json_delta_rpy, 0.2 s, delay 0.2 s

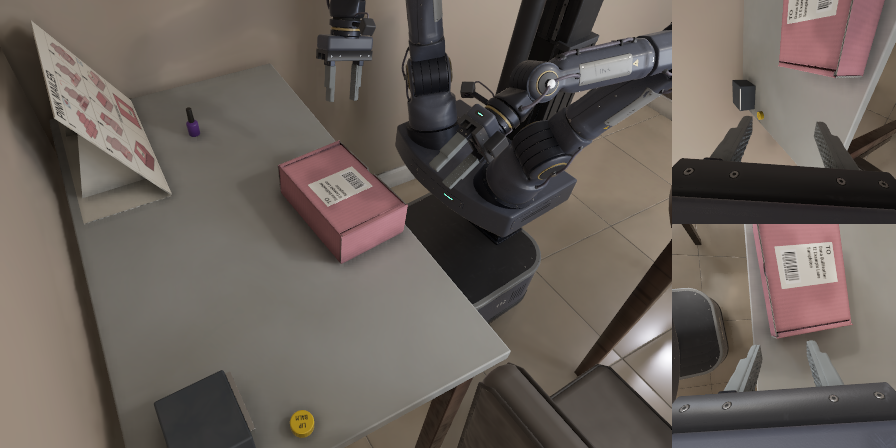R 446 -71 194, 26 30 -92, 97 -8 24, 50. L 430 239 194, 82 -1 -57, -57 0 -82, 70. Base. Camera 977 693 800, -38 -56 -74, -83 56 1

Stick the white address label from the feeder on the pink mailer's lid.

{"left": {"position": {"x": 0.0, "y": 0.3, "z": 0.2}}}
